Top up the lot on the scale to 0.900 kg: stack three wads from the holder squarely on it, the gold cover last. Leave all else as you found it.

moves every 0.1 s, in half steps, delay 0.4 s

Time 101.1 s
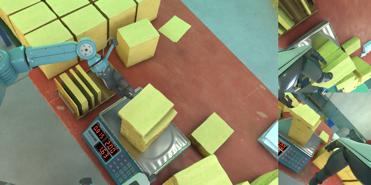C563 R522692272500600500583500556096t515488623i521606624m504606625e550643202 L520695352578501437501400500018t515476624i515430625m506457574e414675358

L519500480
L517498483
L511500490
L506500495
L503500497
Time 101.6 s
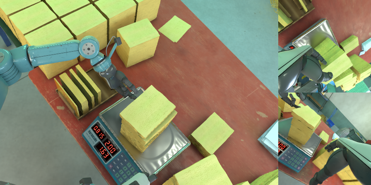C563 R522692272500600500583500556096t515488623i521606624m504606625e550643202 L524693349577500437500400500018t515476624i515430625m506457574e417675358

hold
hold
hold
L492500506503500501500t500496500i500505500
L481500516506504499500
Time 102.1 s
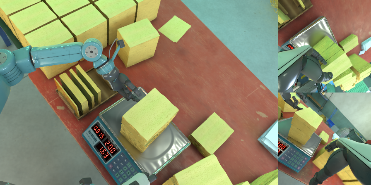C563 R522692272500600500583500556096t515488623i521606624m504606625e550643202 L526693347577500437500400500018t515476624i515430625m506457574e419675358

L466498527514510498500t500496500i500505500e479486503
L451498538524518500500t500501500i500501500
L436496547538528500500t500492498i501508498m500500499
L430496553546534499500t500499500i500502500m500499500
L430496553552538498500t500495499i500506499m500500499
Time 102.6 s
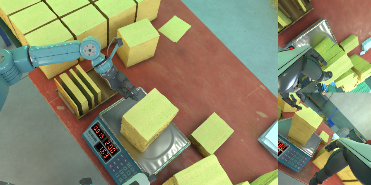C563 R522692272500600500583500556096t515488623i521606624m504606625e550643202 L520693351574505433499400493011t515472624i515435625m506457574e416674358

L432498549555542499500t501486496i502514495m500500498
L436506543555542499500t500499500i500501500m500500501
L439518539555542499500t500504502i499494502m500500501
L441528534556542498500
L442538531556542498500
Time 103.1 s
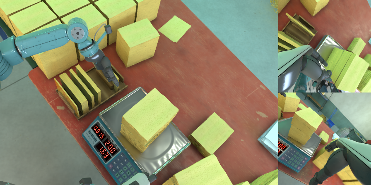C563 R522692272500600500583500556096t515488623i521606624m504606625e550643202 L503693363552534422491411456001t515466623i516443624m506456573e410669358

L442550531555542499500
L442558531554542497500i500499500
L443562529554542497500
L446562527556540498500
L455558521556540498500
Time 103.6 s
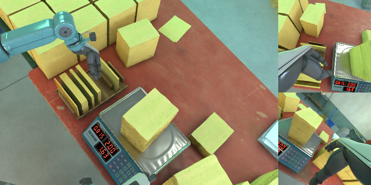C563 R522692272500600500583500556096t515488623i521606624m504606625e550643202 L484705374522575437463447424008t515470625i515437626m506456574e399668357

L465554514554540497500
L478544506547536498500
L489536501539530499500
L497524497528522498500
L499514498517514499500
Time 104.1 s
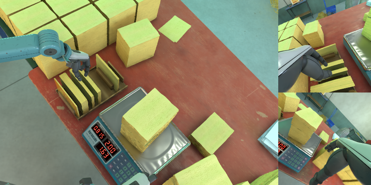C563 R522692272500600500583500556096t515488623i521606624m504606625e550643202 L471721381507597477434487426008t515470625i515437626m506456574e383669353

L500506500509506500500
L500502500
hold
hold
L500512500
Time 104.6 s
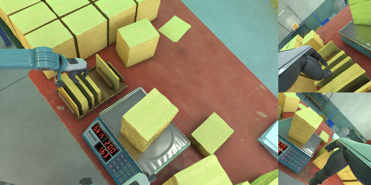C563 R522692272500600500583500556096t515488623i521606624m504606625e550643202 L471726381505600495423500436008t515470625i515437626m506456574e379669351

L500524500497498499500
L500534500
L500534500
L500530500
L500524500t500496500i500503500
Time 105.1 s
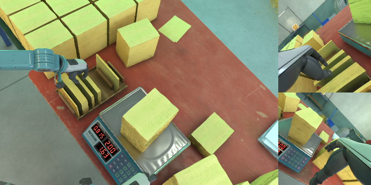C563 R522692272500600500583500556096t515488623i521606624m504606625e550643202 L470729381505600494424500435008t515470625i515437626m506456574e379669351

L500514500t500494500i501505500
Lt500494500i501505500
L500502500t500494500i501506500
Lt500493498i500507498
Lt502481492i503519492m500500497
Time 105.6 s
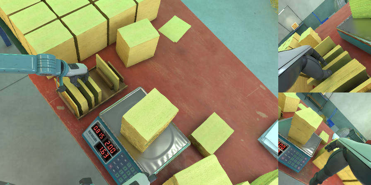C563 R522692272500600500583500556096t515488623i521606624m504606625e550643202 L471735381505600494424500435004t515467625i516439626m506456574e380671351

Lt503470485i505529484
L500498500t504468484i506530483m500500497
L500486500503500501500i506531484m500500497
L500470500m500500497
L500444500t504469485i506530484m500500497
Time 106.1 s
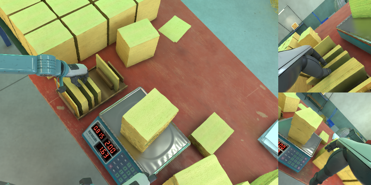C563 R522692272500600500583500556096t515488623i521606624m504606625e550643202 L471735381505600494424500435000t516463624i517443625m506456572e380671351

L500420500m500500497
L500402500
L500394500m500500497
L500396500
L500402500497498503500m500500497
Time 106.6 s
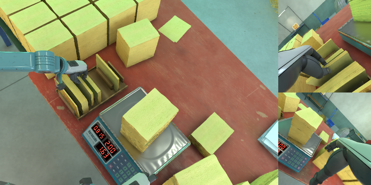C563 R522692272500600500583500556096t515488623i521606624m504606625e550643202 L470722381505600495424500435000t515462624i516443625m506456567e379669351

L503418501492492510500
L503436503485482516500e552490522
L506452504475470523500m500499499e569482525
L509460505467462529500e591482526
L514464502460456532500e600482522
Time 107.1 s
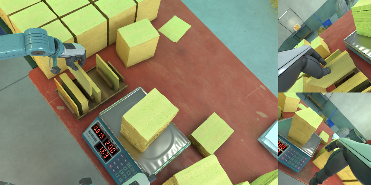C563 R522692272500600500583500556096t515488623i521606624m504606625e550643202 L470698381502600493426496433000t515462624i516443625m507456564e382666352

L521466497456450529500
L528466489453450526500
L535468481450450521500e594466498
L544472477450450516500e582460491
L551476472449450513500e571458487
